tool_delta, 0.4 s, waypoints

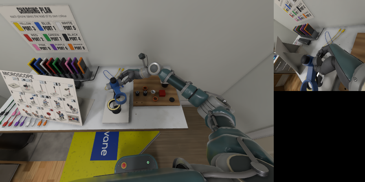R -100 477 410, -78 38 -50, -39 33 86, 34, tips 15 21 125, 24 70 125, 6 70 125, -10 43 56, -22 42 51. Base. Head -6 55. Camera 639, 0 81 58, 100 1 0

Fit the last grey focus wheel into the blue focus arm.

R500499488500500500512t500495500i499507500m500506500r500497505l500498503 B500500500
